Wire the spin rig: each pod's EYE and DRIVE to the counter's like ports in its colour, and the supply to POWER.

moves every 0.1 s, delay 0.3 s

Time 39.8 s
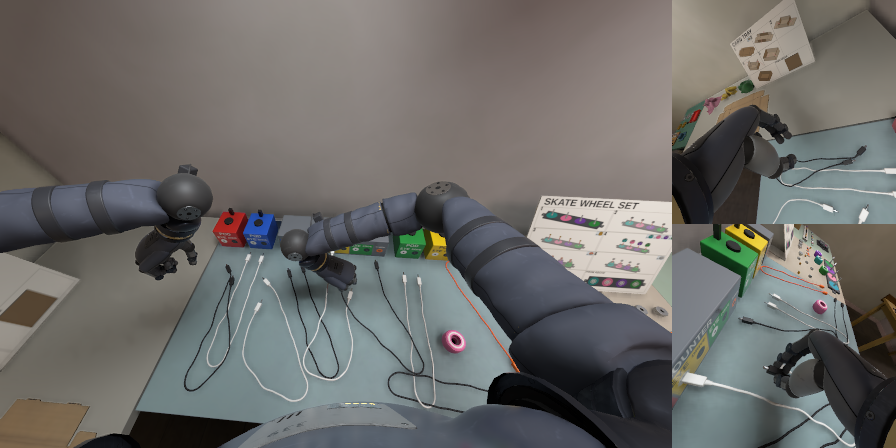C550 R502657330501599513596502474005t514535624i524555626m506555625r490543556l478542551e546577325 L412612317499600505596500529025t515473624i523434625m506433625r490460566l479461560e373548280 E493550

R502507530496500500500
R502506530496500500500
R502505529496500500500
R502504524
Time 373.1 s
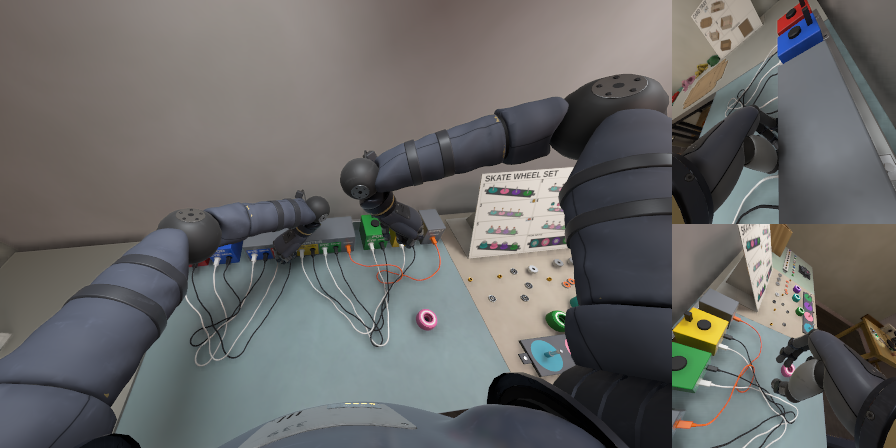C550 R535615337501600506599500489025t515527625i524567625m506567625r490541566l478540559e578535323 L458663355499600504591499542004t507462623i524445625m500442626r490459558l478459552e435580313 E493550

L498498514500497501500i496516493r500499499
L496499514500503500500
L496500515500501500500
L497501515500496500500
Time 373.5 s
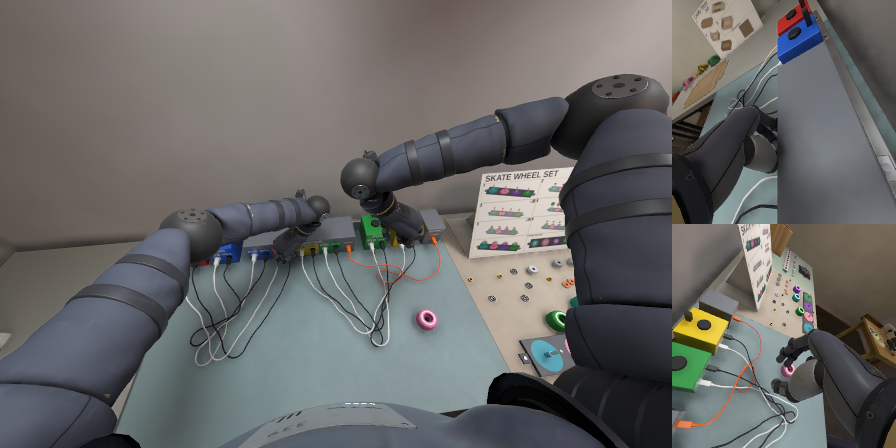C550 R535615337501600506599500489025t515527625i524567625m506567625r490541566l478540559e579535323 L459662356498600504591500542004t506461623i524444625m499441626r490458557l478458551e436580313 E493550

hold
L497501514499497500500
hold
hold
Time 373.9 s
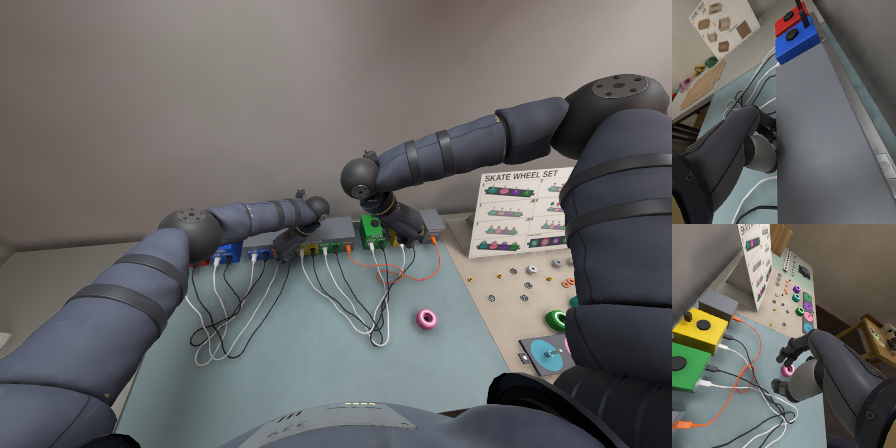C550 R535615337501600506599500489025t515527625i524567625m506567625r490541566l478540559e578535324 L458663356499600505591499541004t505460622i523444625m499440627r490458556l478458551e436580313 E493550

L498501515
L499502515
hold
L499502515
hold
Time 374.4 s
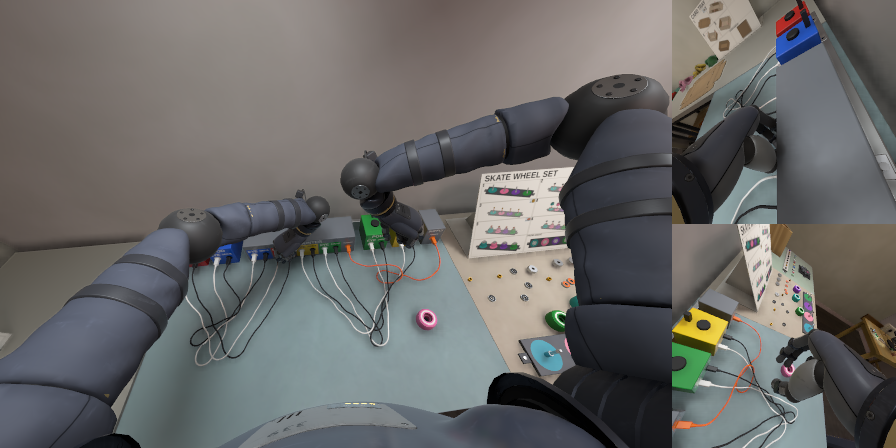C550 R535615337501600506599500489025t515527625i524567625m506567625r490541566l478540559e578535324 L458663356499600505591499541003t505460622i523444625m499440627r490458556l478458551e436580313 E493550

L499501514
L499500510498500500500e502503499
L498500505498503500500
L499500501498506500500
L500499498499507500500
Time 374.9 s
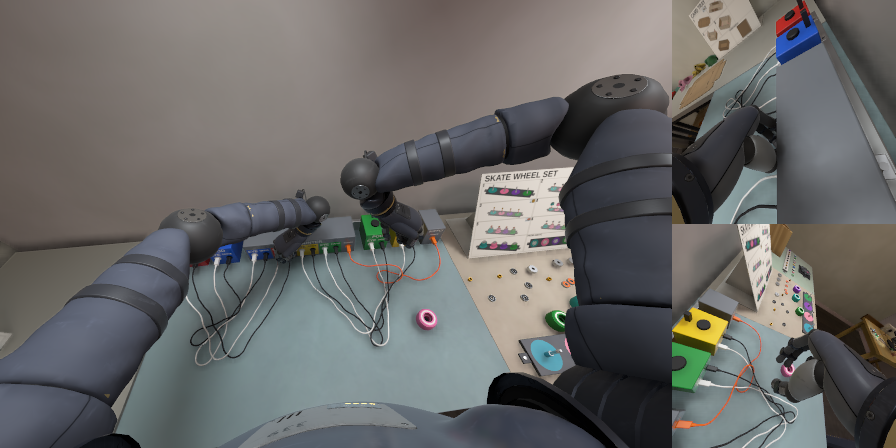C550 R535615337501600506599500489025t515527625i524567625m506567625r490541566l478540559e579535324 L459662356499600505591499541003t505460622i523443626m499440627r490458556l478458551e436580313 E493550

L500499497499505500500
L500500497
hold
hold
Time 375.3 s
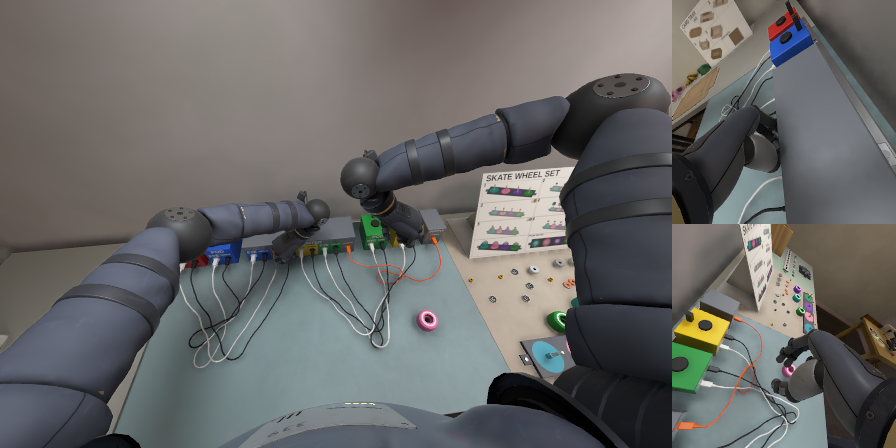C550 R535615337501600505599500489025t515527625i524567625m506567625r490541566l478540559e579535322 L458662354499600505594499533004t508461623i523443626m500441626r490458556l478458551e432579311 E493550

L500500500t509469485r500499500
L499500503t508478491i498511495m505513493r500500502l500501501
Lt506496498i499499498m506501497r500501503l501502505
L499499501t506510501i500491500m505492499r500502508l500501506
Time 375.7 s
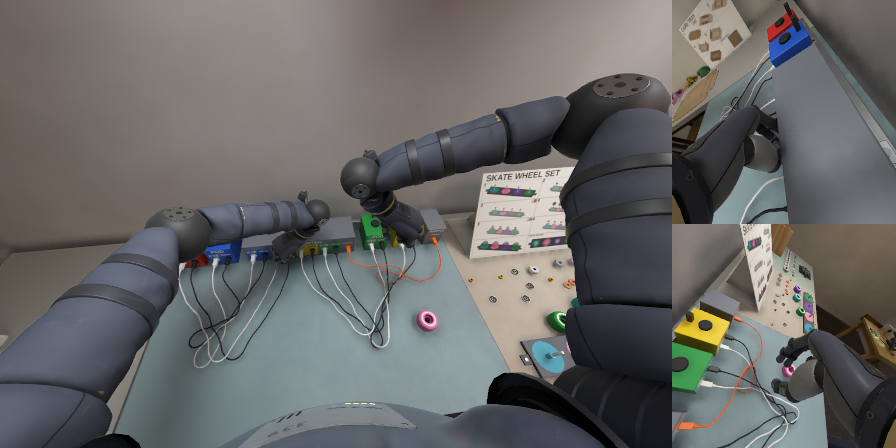C550 R535615337501600505599500489025t515527625i524567625m506567625r490541566l478540559e578535321 L458662353499600504595499531004t509462623i524443626m500442626r490458556l478458551e431578311 E493550

L499491499t505512501i500490500m503492499r500501505l501502507
L499481494t504512501i500491500m502492499
L502476482t501506500i500497500m501497500r500500502
L503474471t500501500l500500501
